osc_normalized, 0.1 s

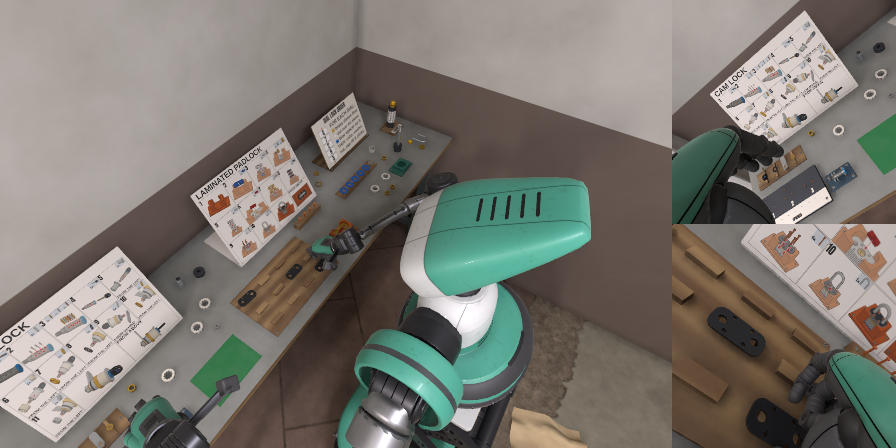R 478 -114 15, 0 -1 -100, 100 0 0, 25, tips 16 19 107, 16 75 108, 6 44 74, -10 40 66, -21 39 60. L 328 498 381, 0 0 -100, -100 0 0, 96, tips 15 12 123, 21 -106 124, 4 -106 125, -13 -107 122, -28 -104 102. Base. Camera 12 469 1127, 37 -52 -77, -82 -57 0

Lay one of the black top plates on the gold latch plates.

[0.000, 0.001, -0.005, 0.000, 0.000, 0.000, 0.47, 0.000, 0.000, 0.000, 0.000, 0.000, 0.000, 0.000, 0.000, 0.000, 0.000, 0.000, 0.000, 0.000, 0.000, 0.000, 0.000, 0.000, 0.000, 0.000, 0.000, 0.000, -1.00, 0.000, 0.000, 0.000, 0.000, 0.000, 0.000, 0.000, 0.000, 0.000, 0.000, 0.000, 0.000, 0.000, 0.000, 0.000, 0.000, 0.000, 0.000]
